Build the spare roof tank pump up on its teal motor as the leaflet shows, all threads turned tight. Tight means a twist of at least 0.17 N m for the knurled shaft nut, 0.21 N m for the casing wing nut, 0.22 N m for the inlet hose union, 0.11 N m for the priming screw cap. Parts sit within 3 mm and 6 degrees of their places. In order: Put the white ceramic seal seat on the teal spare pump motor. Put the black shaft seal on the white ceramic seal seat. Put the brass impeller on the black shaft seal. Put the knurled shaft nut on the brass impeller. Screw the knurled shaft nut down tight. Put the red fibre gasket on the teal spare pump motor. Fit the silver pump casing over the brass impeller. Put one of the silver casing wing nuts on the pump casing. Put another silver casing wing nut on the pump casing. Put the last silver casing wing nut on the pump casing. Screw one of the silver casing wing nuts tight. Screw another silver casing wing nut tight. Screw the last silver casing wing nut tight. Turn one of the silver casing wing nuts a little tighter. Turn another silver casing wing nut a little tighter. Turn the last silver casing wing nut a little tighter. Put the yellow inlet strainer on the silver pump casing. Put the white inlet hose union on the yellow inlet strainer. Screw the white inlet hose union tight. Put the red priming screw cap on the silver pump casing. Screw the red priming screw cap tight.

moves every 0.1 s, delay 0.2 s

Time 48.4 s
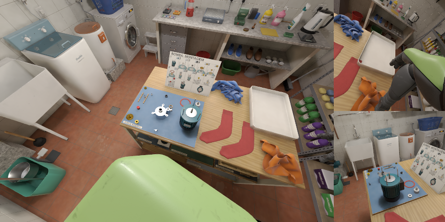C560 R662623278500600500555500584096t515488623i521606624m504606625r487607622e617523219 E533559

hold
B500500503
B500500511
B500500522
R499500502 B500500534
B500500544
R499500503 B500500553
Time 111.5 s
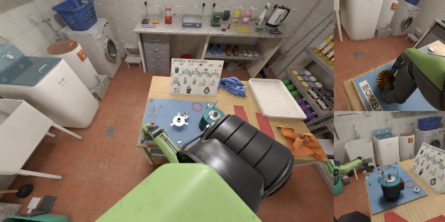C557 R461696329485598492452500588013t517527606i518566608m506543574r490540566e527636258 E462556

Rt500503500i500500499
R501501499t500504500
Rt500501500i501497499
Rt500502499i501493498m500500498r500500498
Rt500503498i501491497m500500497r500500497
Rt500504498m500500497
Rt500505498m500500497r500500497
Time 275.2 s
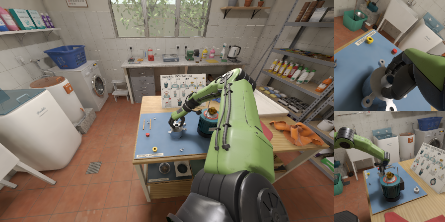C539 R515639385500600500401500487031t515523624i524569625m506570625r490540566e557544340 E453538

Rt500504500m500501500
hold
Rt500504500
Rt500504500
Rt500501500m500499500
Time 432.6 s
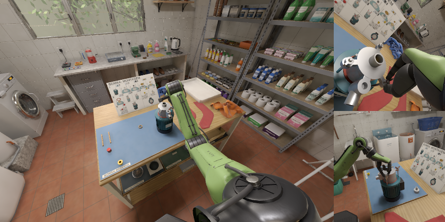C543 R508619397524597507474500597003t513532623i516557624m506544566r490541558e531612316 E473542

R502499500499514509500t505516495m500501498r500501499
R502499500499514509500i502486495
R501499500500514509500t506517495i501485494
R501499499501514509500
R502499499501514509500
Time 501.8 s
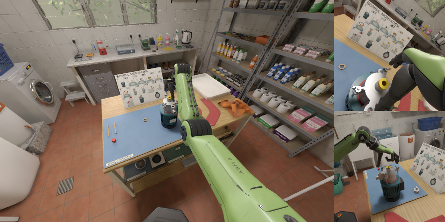C545 R503608397500600500465500594096t515488623i523606624m506606625r490540566e524583308 E507544

R502488498503508507500t500513500i500488500m500488500
R503490499498509507500t500512500i500494500m500488500
R504491499494510507500t500511500i500494500m500489500
R505490497492511506500t500505500i500496500m500495500
R506489495492510506500t500501500i500499500m500499500
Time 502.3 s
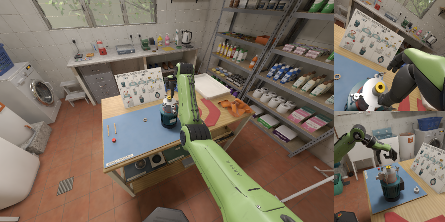C545 R503602397491599506475491597065t515506624i523585625m506587625r490540566e523587306 E507544

R508487494496508504500t500505500i500497500m500498500r500500499
R509488494500506503500t500501500i501499500m500499500r499500500
R506493497501503502500t500503500i500497500m500498500r500500499
R502498499t500499500i501500500r500500501
hold
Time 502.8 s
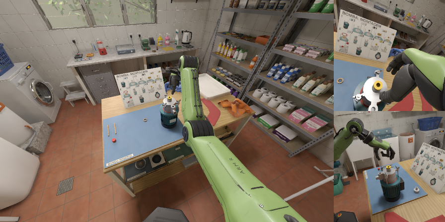C545 R507595395482598500492499600052t515514624i523581625m506581625r490540566e526585308 E507544

R500500500500500500500i500501500
B501500499
Rm500501500 B509500500
B522500500
B537500501
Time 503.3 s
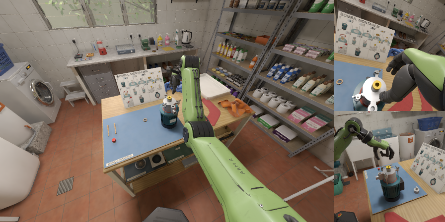C545 R507595394481598500493498600053t515513624i524580625m506580625r490540566e526585307 E507544

B549500501
B556500501
B557500501
B551500501
B541500501
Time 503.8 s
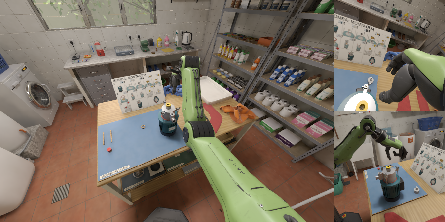C545 R507595394481598500493498600053t515513624i524581625m506581625r490540566e526585307 E507544

B527500500
B512500500
B502500506
B499500516
B499500528
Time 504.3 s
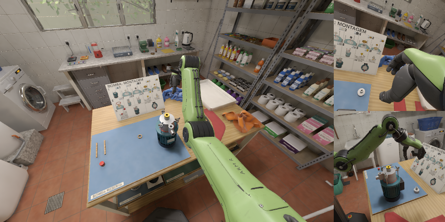C545 R507596394481598500493499600053t515513624i524581625m506581625r490540566e526585306 E507544

R498502503 B500500539
B500500549
B500500558
R499498499 B500500565
B500500571
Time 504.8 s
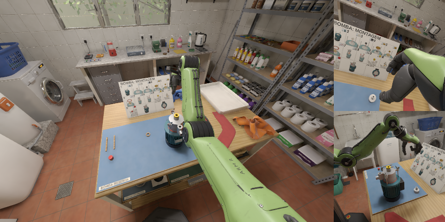C545 R507595394481598500493498600053t515513624i524581625m506581625r490540566e525585307 E507544

R499500500 B500500575
B500500578
B500500579
B500500578
B500500576
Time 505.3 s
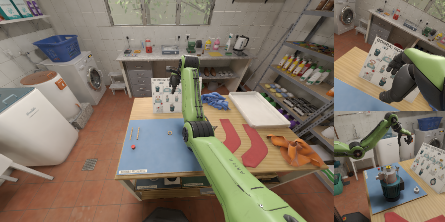C545 R507595394481598500493498600053t515513624i524581625m506581625r490540566e525585307 E507544

B500500572
B500500566
B500500558
B500500550
R501499499 B500500540
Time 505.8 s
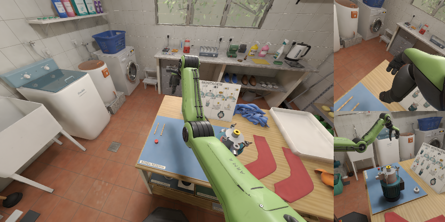C545 R507595394481598500493498600053t515513624i524581625m506581625r490540566e526585307 E507544

B500500529
R501500500 B500500517
R502500500
hold
hold
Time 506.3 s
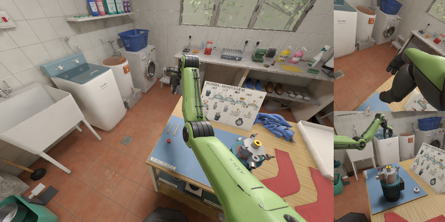C545 R507595394481598500493498600053t515513624i524581625m506581625r490540566e526585307 E507544

hold
hold
R500500500 E497501
E479504
E449509
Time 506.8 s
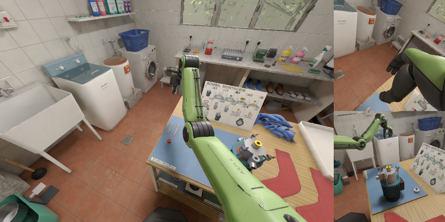C545 R507595394481598500493498600053t515513624i524581625m506581625r490540566e526585307 E507544

E415514
E388519
E376521
E381520
E404516
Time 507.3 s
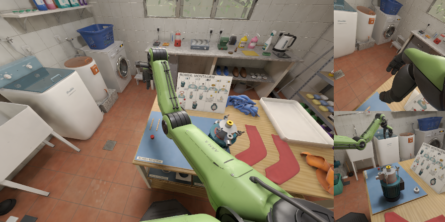C548 R459594390482598495464498593053t515513624i524581625m506581625r490540566e502584313 E490547

E439510
hold
hold
hold
hold
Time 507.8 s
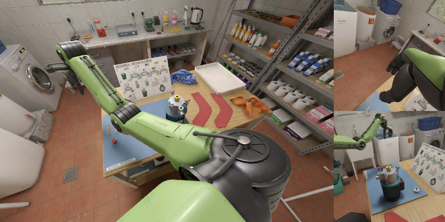C553 R390592356486598487426498567053t515513624i524581625m506581625r490540566e464582306 E463552

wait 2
B500500501
B500500508
B500500522
R499500499 B500500539
R497500498 B500500553
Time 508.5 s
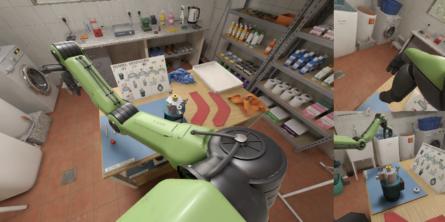C553 R388592354486598487425498566053t515513624i524581625m506581625r490540566e463582306 E462552

B500500562
B500500568
B500500569
R500500500 B500500565
R500500500 B500500556
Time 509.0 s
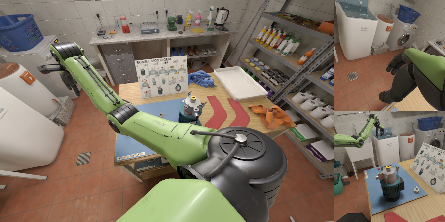C553 R388592354486598487425498566053t515513624i524581625m506581625r490540566e463582305 E462552

B500500544
B500500530
R502500501 B500500513
R503500501
hold
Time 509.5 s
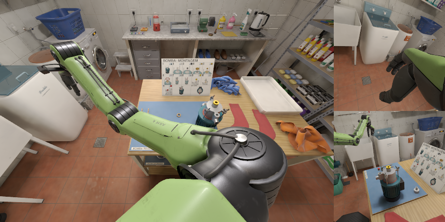C553 R388592354487598487425498566053t515513624i524581625m506581625r490540566e463582306 E462552

hold
hold
hold
R508500499502500502500
R518501498503500504500
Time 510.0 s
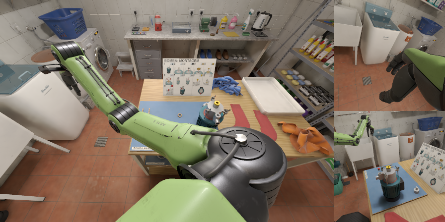C553 R388592354486598487425498566053t515513624i524581625m506581625r490540566e463582306 E462552

R528503497505501506500
R536503496506502507500
R544505497507504507500
R549507500509507508500
R553508502509509508500
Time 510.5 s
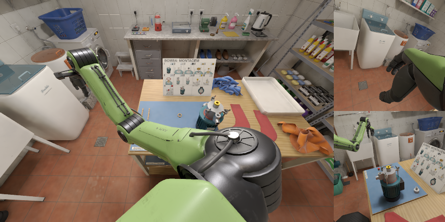C553 R399593353478597495427487567053t515513624i524581625m506581625r490540566e468596301 E462552

R554509503509511508500
R553509505509512508500
R553510506509513508500
R552510508509513508500
R551511509510513508500
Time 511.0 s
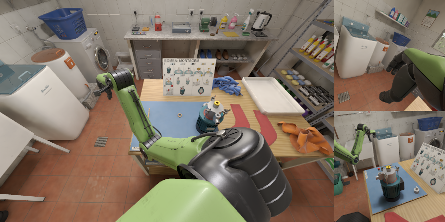C553 R426597355464592516443464574053t515513624i524581625m506581625r490540566e486618293 E462552

R550510510511512508500
R551510511512510508500
R550509512514507508500
R549507512515502507500
R543505510514496504500
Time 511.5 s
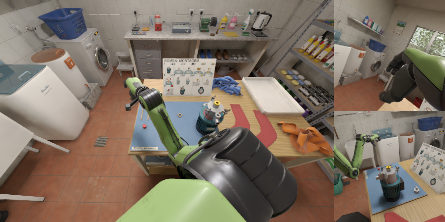C553 R453602361457580542467443575053t515513624i524581625m506581625r490540566e519632288 E462552

R536504509512491501500
R527504508510487499500
R520504506508485497500
R516505505505484495500
R514505504503483494500
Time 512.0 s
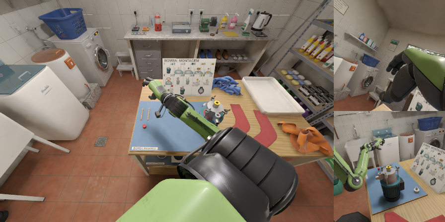C553 R474604366447565554465425556053t515513624i524581625m506581625r490540566e570618295 E462552

R513505503502483494500
R513505503500483493500
R514505503499483493500
R515505503498483492500
R517505504497484492500
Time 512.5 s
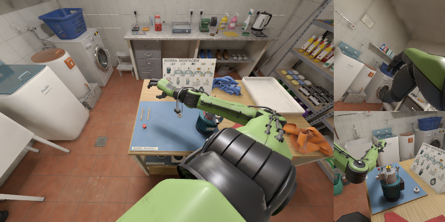C553 R482607367439568540442427537053t515513624i524581625m506581625r490540566e591588307 E462552

R520504505496484492500
R523503506496484492500
R527502507495485492500
R532501508495485492500
R537501508495485492500
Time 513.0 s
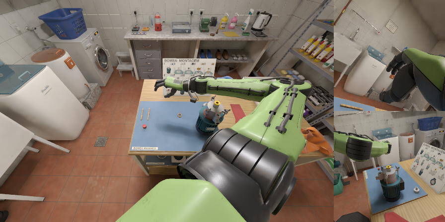C553 R492610369441579517424438520053t515513624i524581625m506581625r490540566e593562316 E462552

R543502510496487492500
R548503512497490492500
R550505514498493492500
R550506514499495491500
R550506515499498491500
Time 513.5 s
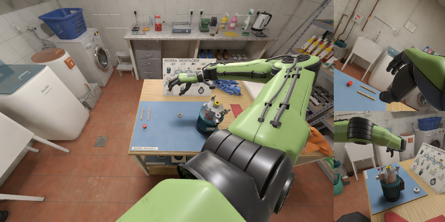C553 R514612374451587497413451504053t515513624i524581625m506581625r490540566e589548321 E462552

R549506516500500491500
R549507516501503490500
R548508517501505489500
R547508518500508488500
R546507519500511487500
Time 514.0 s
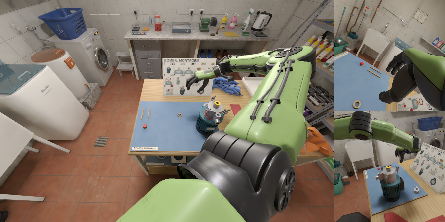C553 R541615382465594495406466502053t515513624i524581625m506581625r490540566e585545324 E462552

R543506519500512487500
R538506519500514487500
R533505519500515488500
R528504518500515490500
R521502515500513492500
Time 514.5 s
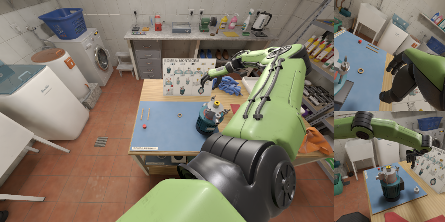C553 R566618392487599499403487521053t515513624i524581625m506581625r490540566e583545326 E462552

R515501511500510493500
R508500507
hold
R500500500
R500500500500500500500
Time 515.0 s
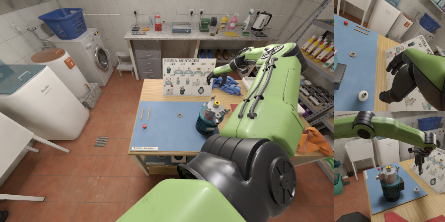C553 R577619399500600500409500541053t515513624i524581625m506581625r490540566e581545328 E462552

R500501500
R500504500e500504500
R500509499e500510500
R500515500e500516500
R500521500e500520500
R500526500e501523499
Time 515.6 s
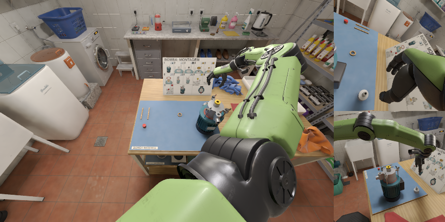C553 R577619399500600500409500541053t515513624i524581625m506581625r490540566e581545328 E462552

R500527500e501523499
R500525501e500523500
R500524501e500522500
R500522501e500522500
R500522501e500522500
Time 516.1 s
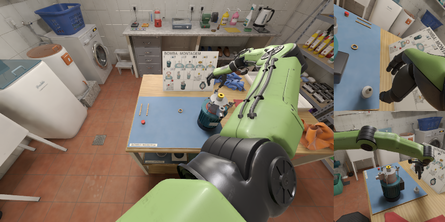C553 R577621398500600501409500541053t515513624i524581625m506581625r490540566e581544328 E462552

R500523501e500522500
R499523500e500522500
R500522500e500522500
R500522501e500522500
R500521501e500522500
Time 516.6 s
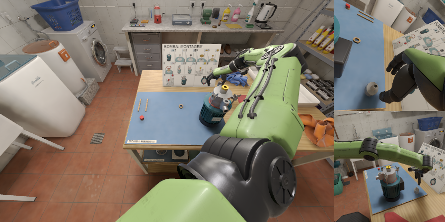C553 R577621398500600500409500541053t515513624i524581625m506581625r490540566e581544328 E462552

R500517501e499521501
R500510501e499513501
hold
hold
hold
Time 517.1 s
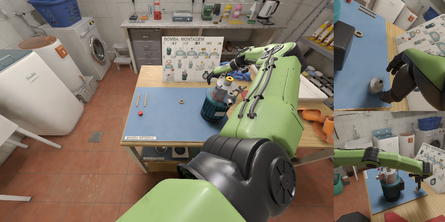C553 R577619399500600500409500541053t515513624i524581625m506581625r490540566e581545328 E462552

R500501499
hold
R500503499
R499510496
R498518494500502500500
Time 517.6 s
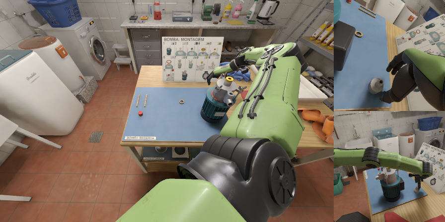C553 R577619399500600500409500541053t515513624i524581625m506581625r490540566e581545328 E462552

R499523496500507500500
R500523499500511500500
R500518500500510500500
R499513500500508500500
R499509499500505500500
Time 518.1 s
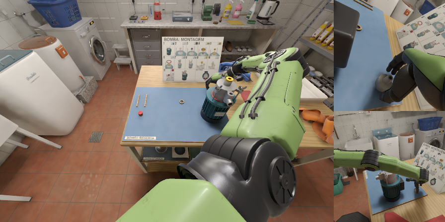C553 R576629397500600500414500550053t515513624i524581625m506581625r490540566e583548326 E462552

R500505500500503500500
hold
R500500500
Rt500502500i500498500m500498500
Rt500505500i500495500m500495500
hold
Rt500505500i500495500m500495500
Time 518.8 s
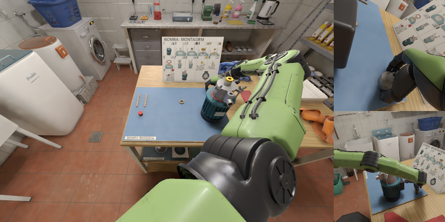C553 R576633397500600500417500556053t515513624i524580625m506581625r490540566e584549325 E462552

Rt500504500i500495500m500495500
Rt500504500i500495500m500495500
Rt500504500i500495500m500495500
Rt500504500i500495500m500495500
Rt500499500i500501500m500498500
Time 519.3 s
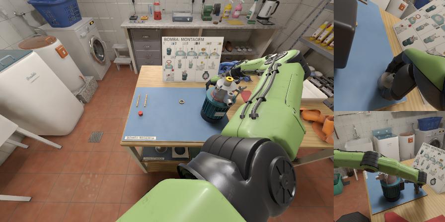C553 R576633397500600500417500556038t515520624i524572625m506573625r490540566e584549325 E462552

Rt500505499i500498499r500500499
Rt500510498i499496499m500497499r500500497
Rt501511498
Rt501511498i499495499m500495498r500500497
Ri500494499r500500497
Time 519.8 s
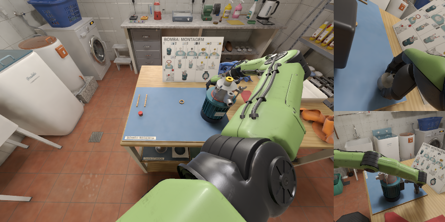C553 R576633397500600500417500556034t515521624i524571625m506571626r490540565e584549325 E462552

hold
Rt501511498r500500497
Rm500495499
Ri499494499r500501497
Rt501512498r500501497
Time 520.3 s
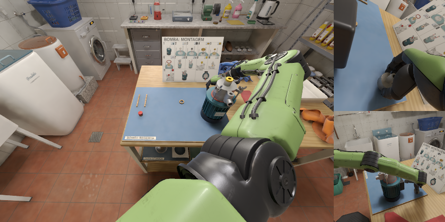C553 R576633397500600500417500556033t515522624i524570625m506570625r490540560e584549325 E462552

Rm500494498
R499500500r500501498
hold
hold
R499500500
R499498500
